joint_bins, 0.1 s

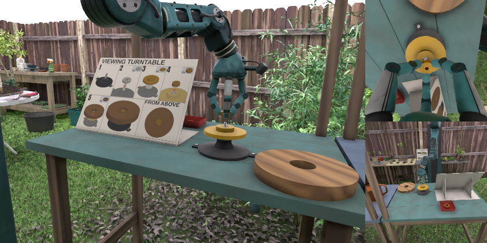R joints 18 12 86 -18 -62 -151, 479 -165 120, 0 0 -100, -72 69 0, 24, tips 0 -19 151, 18 11 152, -17 10 151. Torso joints 843. Base. Camera -187 -343 239, 88 41 -22, 43 -90 3

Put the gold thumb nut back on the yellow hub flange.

128 128 124 127 132 129 16 128 128 128 128 128 128 128 129 128 128 128 128 128
